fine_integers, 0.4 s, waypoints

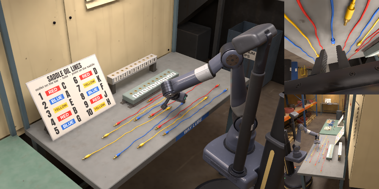R 386 139 916, 28 -65 -71, 92 40 -1, 24. Base. Camera -729 1206 1937, 68 -49 -54, -59 -81 0
38636,13884,91622,13255,20347,-5559,2406,0,0,0

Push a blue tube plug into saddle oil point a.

40857,10202,87487,14949,19415,-6184,2406,-7,-9,0
